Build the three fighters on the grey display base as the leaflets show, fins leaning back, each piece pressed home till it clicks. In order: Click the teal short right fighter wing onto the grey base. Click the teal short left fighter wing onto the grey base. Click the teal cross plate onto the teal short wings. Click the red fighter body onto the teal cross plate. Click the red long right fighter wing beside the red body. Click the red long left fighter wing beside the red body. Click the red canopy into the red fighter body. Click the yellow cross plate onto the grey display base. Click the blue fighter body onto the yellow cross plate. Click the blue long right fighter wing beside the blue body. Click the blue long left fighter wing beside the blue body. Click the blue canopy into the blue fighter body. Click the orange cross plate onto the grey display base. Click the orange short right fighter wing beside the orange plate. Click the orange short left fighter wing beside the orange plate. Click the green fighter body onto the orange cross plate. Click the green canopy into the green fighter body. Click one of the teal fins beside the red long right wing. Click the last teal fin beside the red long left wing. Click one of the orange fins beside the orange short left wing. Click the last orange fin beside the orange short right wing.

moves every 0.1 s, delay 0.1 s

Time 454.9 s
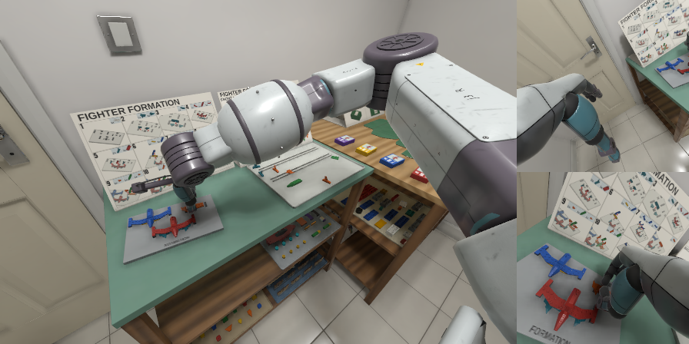C535 R451610357500600500457500590000t524546633i527569636m509554593e570520360 L380554258500600500556500417119t522514652i530370654m506370654e361540133 E466536

Rt500504500
R500501500t500500499i500499499
R500504500t501503498i501496498m500500498
R500507500t501501499i501497499m500500496
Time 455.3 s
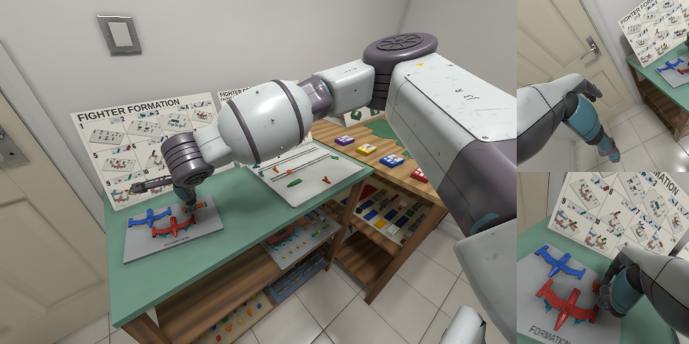C535 R451610357500600500457500590000t524549633i528566636m509554593e570520360 L380554258500600500556500417119t522514652i530370654m506370654e361540133 E466536

R500509500e498503501
R500509500i500498499m500500496e496501500
R500507500t500503499i500497499m500500497 Le500500500
Rt500505498i500496498m500500496e500504501
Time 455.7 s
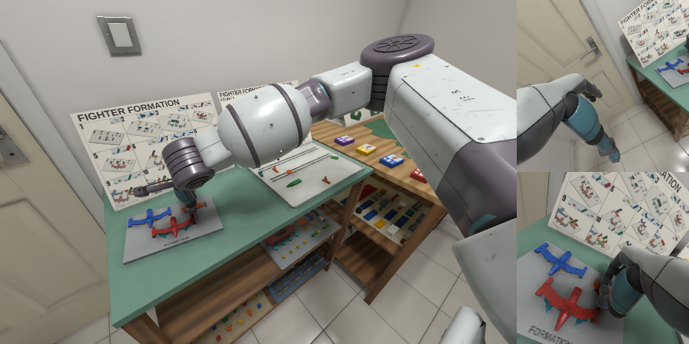C535 R450611357499600501457499590000t524548633i528564634m509554588e569520360 L380553258500600500556501417119t522514652i530370654m506370654e361539133 E466536

Rt501506498i501495499m500500496
Ri501495498m500500496
Rm500500496
Rm500500496
